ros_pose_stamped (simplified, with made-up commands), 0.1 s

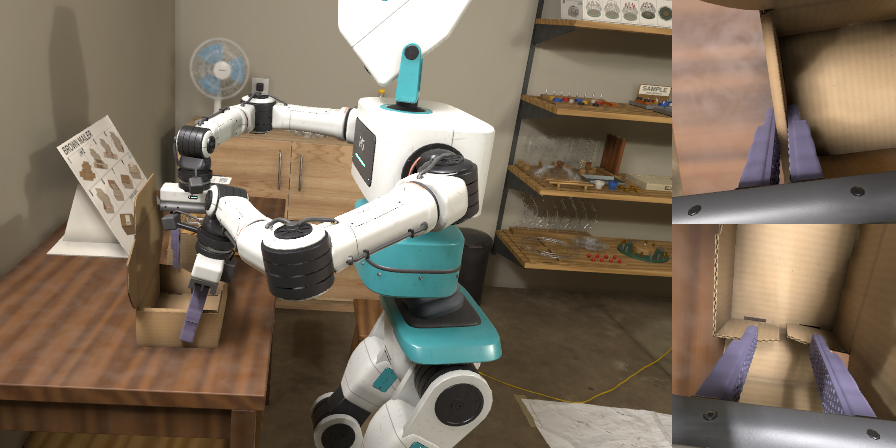R 469 -74 79, 1 0 -100, 100 -4 1, 56. L 459 133 31, 25 -1 -97, -4 -100 0, 9. Base. Camera 372 1118 604, -16 -93 -33, -99 14 9
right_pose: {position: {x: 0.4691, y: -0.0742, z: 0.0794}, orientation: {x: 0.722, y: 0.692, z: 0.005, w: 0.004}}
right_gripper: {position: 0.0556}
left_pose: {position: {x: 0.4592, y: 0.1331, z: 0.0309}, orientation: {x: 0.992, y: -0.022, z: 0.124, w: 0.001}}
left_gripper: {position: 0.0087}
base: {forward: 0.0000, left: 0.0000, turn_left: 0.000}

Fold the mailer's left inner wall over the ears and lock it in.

right_pose: {position: {x: 0.4674, y: -0.0758, z: 0.0681}, orientation: {x: 0.724, y: 0.690, z: 0.000, w: 0.002}}
right_gripper: {position: 0.0568}
left_pose: {position: {x: 0.4595, y: 0.1321, z: 0.0209}, orientation: {x: 0.992, y: -0.022, z: 0.122, w: 0.001}}
left_gripper: {position: 0.0056}
